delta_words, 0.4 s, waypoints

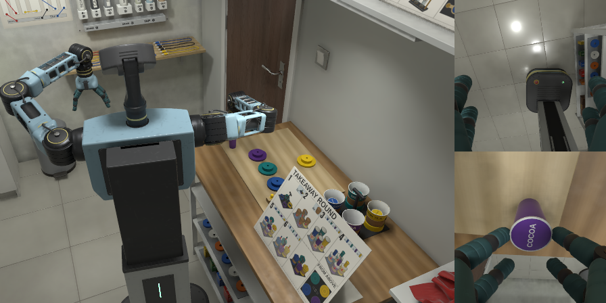R 38 1130 1615, -10 98 18, -88 0 -48, 39, tips 19 -26 131, 19 29 131, -19 25 131, -19 -25 131. L -544 877 1453, 0 100 0, 97 0 23, 112, tips 19 66 131, 19 -66 131, -19 -66 131, -19 66 131. Base. Camera 1207, 1 61 79, 100 -2 0

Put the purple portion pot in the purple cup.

R right 37 up 50 near 32 cw 3 close 3t500502500i500498499m500500500r500499499 L right 0 tipaway 0 B500500500
